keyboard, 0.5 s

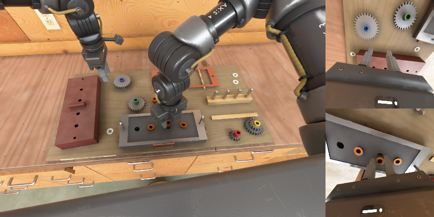R 20 481 255, 0 100 0, 83 0 56, 25. L -227 419 438, 0 100 0, 11 0 -99, 38. Base. Head -9 57. Camera 563, 0 84 55, 100 0 0

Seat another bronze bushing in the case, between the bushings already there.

R> d1 f9 w1 x25
